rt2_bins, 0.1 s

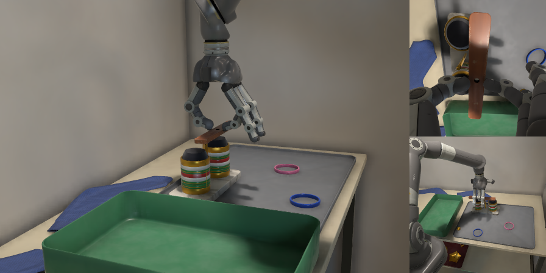R 659 1 166, -1 0 -100, -97 -25 1, 22, tips 0 -25 158, 30 95 176, 0 20 160, -30 101 174. Camera -20 888 433, 61 -75 -25, -78 -63 -2

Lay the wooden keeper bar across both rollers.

0 131 128 128 128 128 128 243 128 128 128 128 128 128 128 128 128 128 128 128
